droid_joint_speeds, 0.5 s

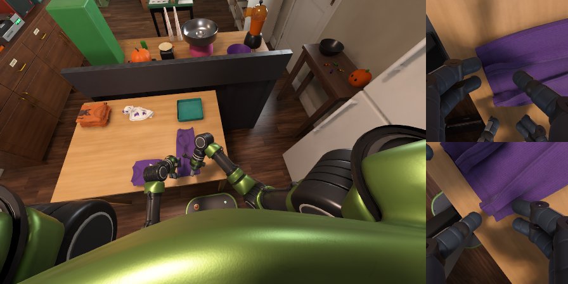R joints -34 -1 100 46 -110 71, 332 60 68, 0 17 -98, 88 -47 -8, 33, tips 0 -26 146, 12 24 147, -12 24 147. L joints -4 -30 125 18 -56 162, 336 158 68, 0 -12 -99, 94 -33 4, 34, tips 0 26 146, 12 -25 147, -12 -25 147. Torso joints 698. Base. Camera 93 -8 882, 43 -6 -90, -15 -99 0

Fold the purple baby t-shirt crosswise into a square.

[-0.06, -0.07, -0.05, -0.15, 0.22, -0.12, 0.74, 0.000, 0.000, 0.000, 0.000, 0.000, 0.000, 0.000, 0.000, 0.000, -0.02, 0.07, -0.17, -0.01, 0.01, 0.00, 0.73, 0.000, 0.000, 0.000, 0.000, 0.000, 0.000, 0.000, 0.000, 0.000, 0.000, 0.000, 0.000, 0.000]
